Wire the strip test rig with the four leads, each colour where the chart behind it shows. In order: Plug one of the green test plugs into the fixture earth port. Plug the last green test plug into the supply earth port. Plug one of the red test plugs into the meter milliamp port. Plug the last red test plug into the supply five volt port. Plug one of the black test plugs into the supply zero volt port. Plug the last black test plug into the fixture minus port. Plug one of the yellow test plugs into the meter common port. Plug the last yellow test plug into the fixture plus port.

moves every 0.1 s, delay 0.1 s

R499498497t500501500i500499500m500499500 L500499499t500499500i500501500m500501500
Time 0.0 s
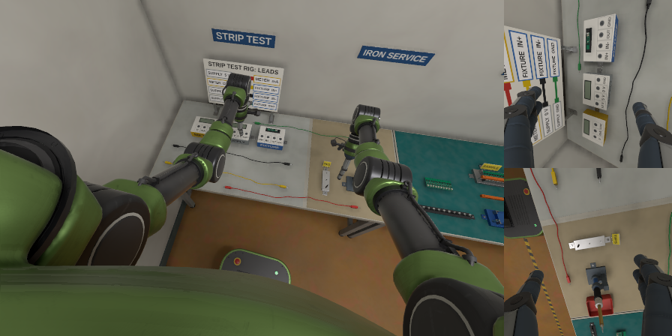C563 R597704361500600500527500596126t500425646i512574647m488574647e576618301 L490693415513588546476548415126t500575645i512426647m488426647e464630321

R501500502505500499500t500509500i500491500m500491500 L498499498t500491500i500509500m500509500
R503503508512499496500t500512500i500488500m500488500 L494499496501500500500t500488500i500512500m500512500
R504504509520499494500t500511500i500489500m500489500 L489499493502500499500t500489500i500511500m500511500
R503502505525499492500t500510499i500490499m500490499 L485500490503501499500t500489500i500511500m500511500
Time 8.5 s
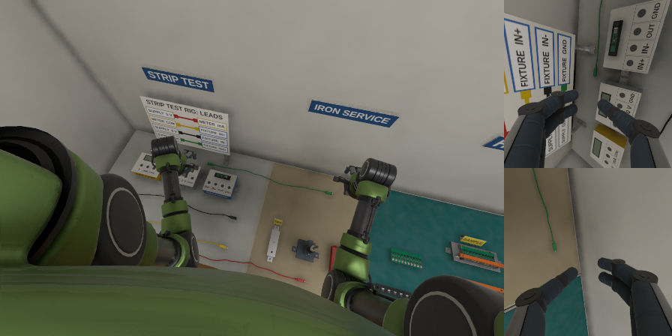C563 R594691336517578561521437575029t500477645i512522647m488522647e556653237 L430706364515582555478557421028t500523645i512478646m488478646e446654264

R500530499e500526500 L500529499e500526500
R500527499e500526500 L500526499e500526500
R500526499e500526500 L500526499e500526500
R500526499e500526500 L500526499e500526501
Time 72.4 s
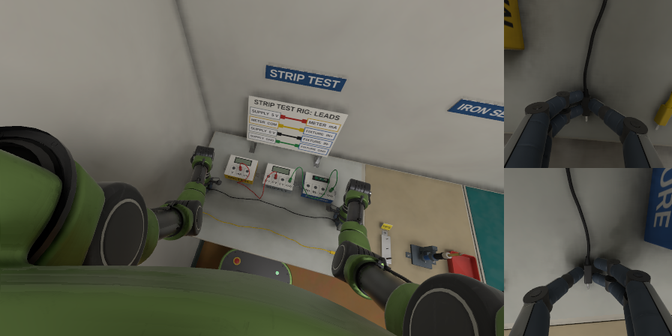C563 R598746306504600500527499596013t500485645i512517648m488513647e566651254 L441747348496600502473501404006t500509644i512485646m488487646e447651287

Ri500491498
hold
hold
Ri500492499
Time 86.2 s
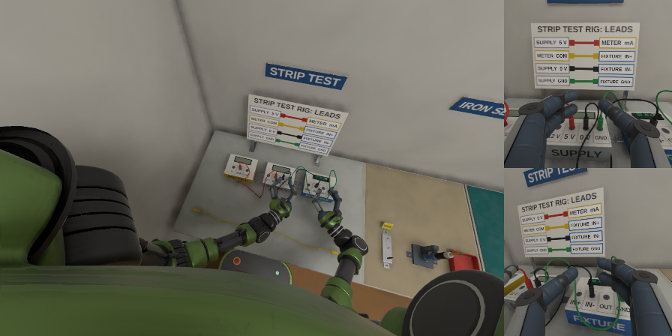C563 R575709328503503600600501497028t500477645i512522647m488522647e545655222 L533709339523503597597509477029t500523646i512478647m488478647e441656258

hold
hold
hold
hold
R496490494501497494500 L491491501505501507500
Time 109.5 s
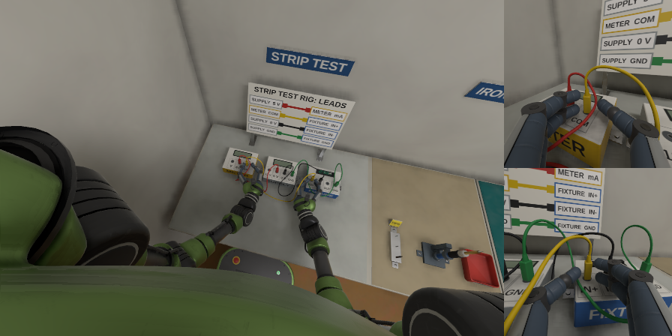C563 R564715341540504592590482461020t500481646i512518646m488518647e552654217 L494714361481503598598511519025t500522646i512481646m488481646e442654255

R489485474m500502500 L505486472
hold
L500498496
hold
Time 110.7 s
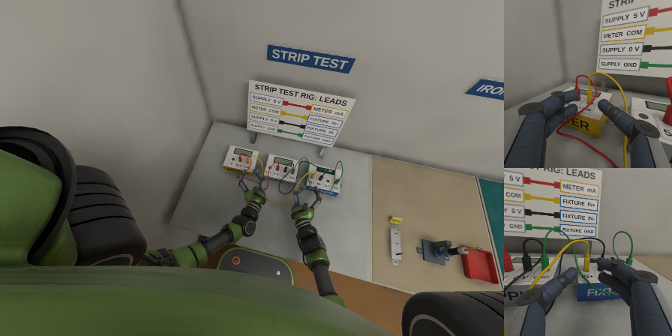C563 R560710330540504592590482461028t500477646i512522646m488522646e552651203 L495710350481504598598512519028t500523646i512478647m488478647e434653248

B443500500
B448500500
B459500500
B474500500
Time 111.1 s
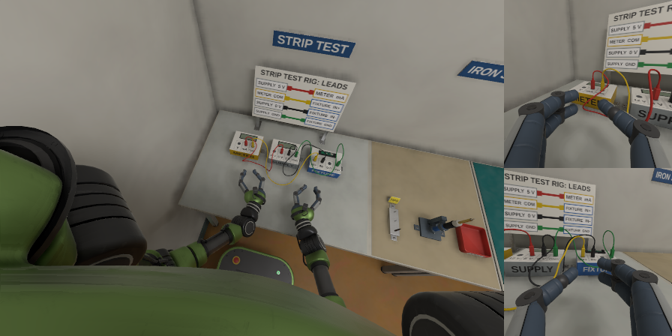C562 R560709333540503592590482461028t500477646i512522646m488522646e554652209 L496709353481503598598511518028t500523646i512478647m488478647e435654254

R501503505499500500500
hold
hold
hold
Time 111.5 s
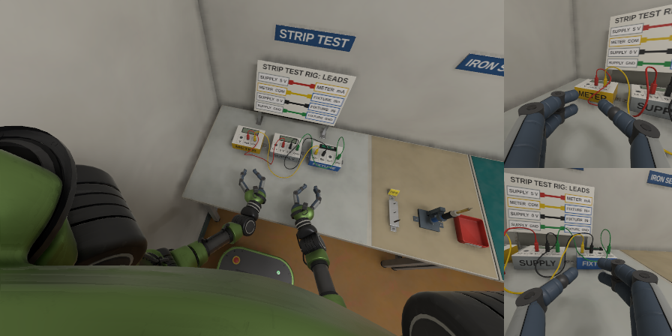C562 R560710333540503592590482461028t500477646i512522646m488522646e554652208 L496709353481503598598511518028t500523646i512478647m488478647e435654253

hold
hold
hold
hold
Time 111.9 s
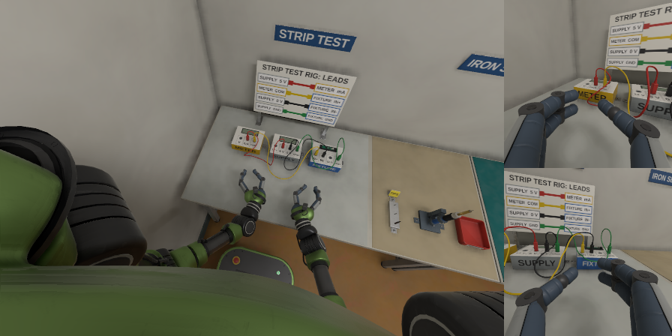C563 R560710332540504592590482461028t500477646i512522646m488522646e553651206 L496709352481503598598511519028t500523646i512478647m488478647e435654251

hold
hold
hold
R500499499
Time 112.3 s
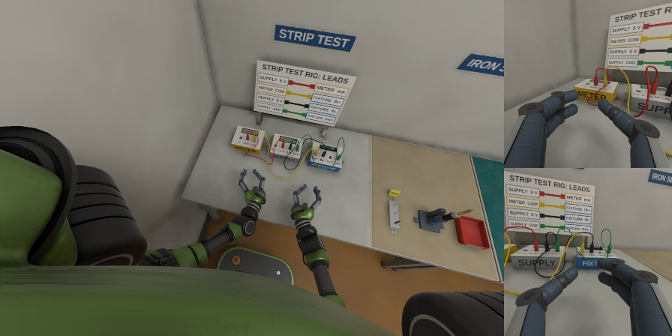C563 R560710332540504592590482461028t500477646i512522646m488522646e553651206 L496709351481503598598511518028t500523646i512478647m488478647e435654251

hold
hold
hold
hold
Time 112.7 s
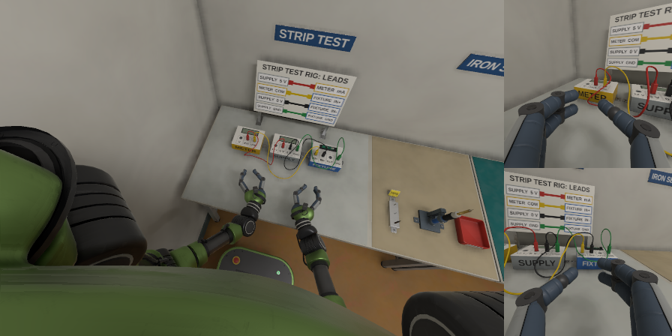C563 R560710332540504592590482461028t500477646i512522646m488522646e553651206 L496709352481503598598511519028t500523646i512478647m488478647e435654251

hold
hold
hold
hold
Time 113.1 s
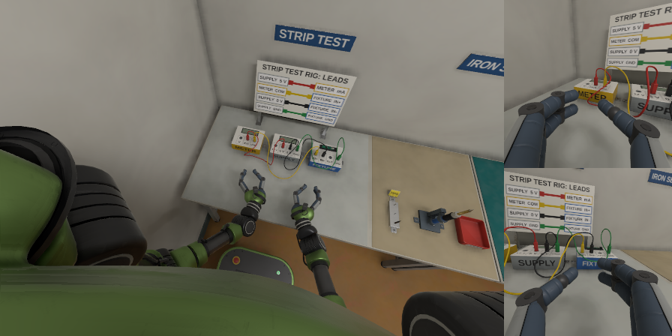C563 R560710332540504592590482461028t500477646i512522646m488522646e553651206 L496709352481503598598511519028t500523646i512478647m488478647e435654251

hold
hold
hold
hold
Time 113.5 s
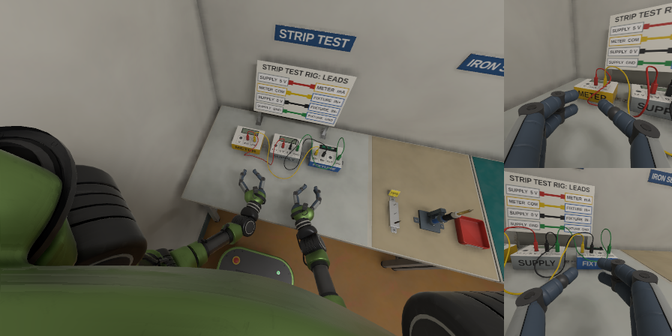C563 R560710332540504592590482461028t500477646i512522646m488522646e553651206 L496709352481503598598511519028t500523646i512478647m488478647e435654251

done
